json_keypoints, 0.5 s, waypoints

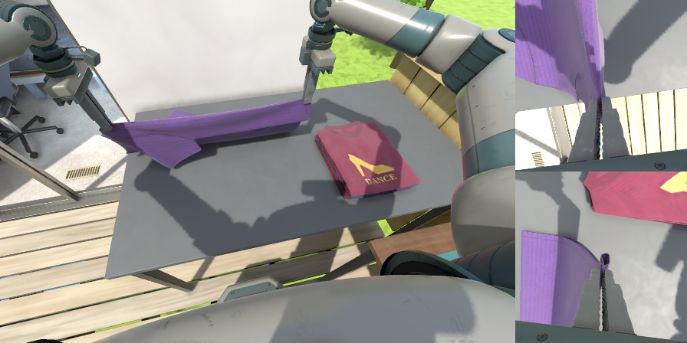R 667 -299 1050, 0 0 -100, -100 0 0, 5. L 671 329 1050, 0 0 -100, -100 0 0, 5. Base. Head -12 55. Camera 124 -15 1473, 56 -12 -82, -21 -98 0
{"right": {"points": [666.6, -298.9, 1170.5, 679.1, -299.3, 1050.5, 654.6, -299.2, 1050.5]}, "left": {"points": [671.1, 328.9, 1169.6, 659.2, 329.5, 1049.5, 683.8, 329.4, 1049.6]}, "base": [0.0, 0.0, 0.000], "head": [-0.211, 0.962]}

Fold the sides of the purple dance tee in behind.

{"right": {"points": [666.9, -299.1, 1169.5, 680.2, -299.6, 1049.5, 654.0, -299.5, 1049.5]}, "left": {"points": [671.5, 329.2, 1168.7, 658.7, 329.9, 1048.7, 685.2, 329.8, 1048.7]}, "base": [-0.1, 0.1, 0.000], "head": [-0.213, 0.960]}
